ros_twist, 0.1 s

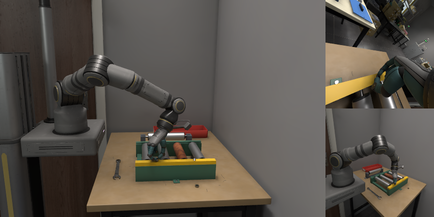R 406 -189 79, 1 0 -100, -80 -60 0, 3, tips 15 27 91, 15 48 92, 5 37 54. Base. Camera 343 -1092 465, 9 97 -21, 100 -9 1

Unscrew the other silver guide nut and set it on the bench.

twist: {linear: {x: 0.000, y: -0.005, z: 0.000}, angular: {x: -0.01, y: 0.00, z: 2.06}}
gripper: {position: 0.000}
thumb: {thumb_x: 0.000, thumb_y: 0.000, thumb_z: 0.000}
index: {index_x: 0.000, index_y: 0.000, index_z: 0.000}
middle: {middle_x: 0.000, middle_y: 0.010, middle_z: -0.015}
cmd_vel: {linear: {x: 0.000, y: 0.000}, angular: {z: 0.00}}
